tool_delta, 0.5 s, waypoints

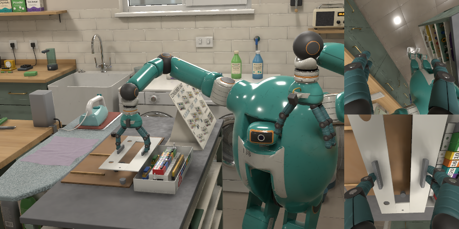R -191 653 1627, -1 100 -1, 97 0 -23, 106, tips 0 -64 146, 12 60 147, -12 59 147. L 324 406 1043, 0 100 0, -72 0 69, 126, tips 0 75 145, 12 -74 147, -12 -74 147. Base. Camera 1647, -1 30 95, 100 5 0

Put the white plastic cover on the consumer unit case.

R488621482499501501485t500528501i500479501m500479501 L500500500 B500500500
